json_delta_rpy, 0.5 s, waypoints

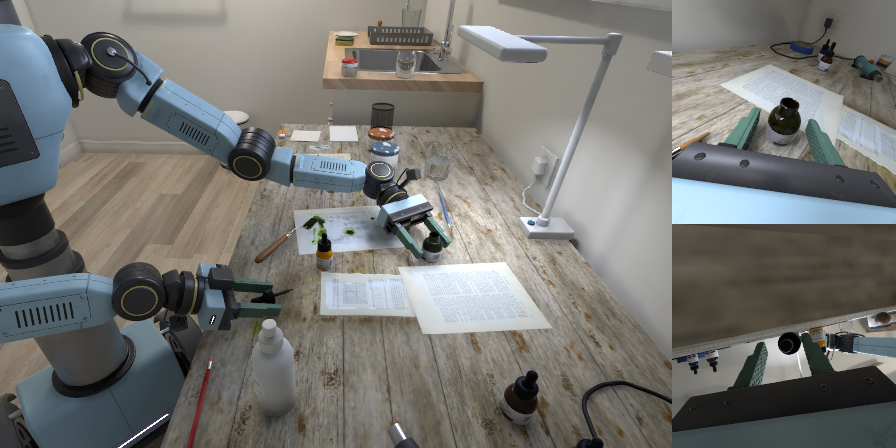R 476 262 779, 34 84 -41, -93 38 0, 48. L 592 592 787, 92 -24 -30, -25 -97 -1, 64. Camera 899 -1 1268, -58 59 -56, 70 71 2

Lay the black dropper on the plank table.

{"right": {"position": {"x": -6.4, "y": -17.0, "z": 29.8}, "grip": 0.48}, "left": {"position": {"x": -12.2, "y": 3.3, "z": 41.9}, "rotation": {"roll": 0.1, "pitch": 0.1, "yaw": 0.0}}}
